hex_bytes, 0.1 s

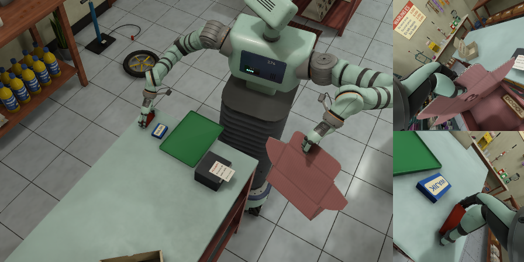R -206 1365 1074, 0 100 0, -45 0 -89, 81, tips 13 -8 104, 18 86 105, 3 85 105. L 370 983 658, -7 100 -6, 75 9 66, 0, tips 14 -32 105, 19 -43 105, 4 -44 104. Base. Camera 2180, 1 80 59, 100 -2 0

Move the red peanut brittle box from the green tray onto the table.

82B7FA7197FD81C7AC0198007D67E68008317E680083B7F3800800800800800800FFF800800800800800800800800800800800800
